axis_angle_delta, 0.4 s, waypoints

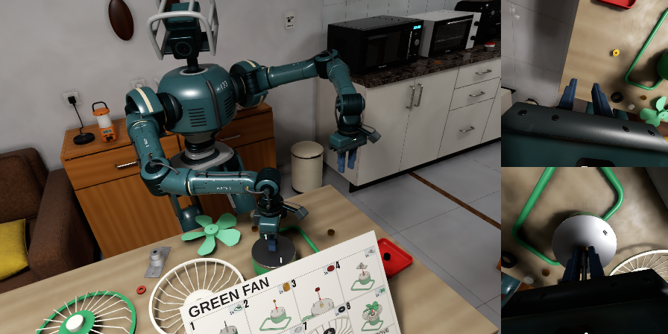R 572 -102 96, 0 0 -100, 68 -73 0, 16. L 543 229 196, 0 0 -100, -14 -99 0, 29. Base. Camera 1110 -497 759, -72 46 -52, 58 81 -9

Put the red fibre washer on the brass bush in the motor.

right position: 0.0 0.0 -0.5; rotation: 0.92 -0.33 -0.20 0.1; gripper: 2.8
left position: 0.0 0.0 0.0
base: 0.0 0.0 0.0
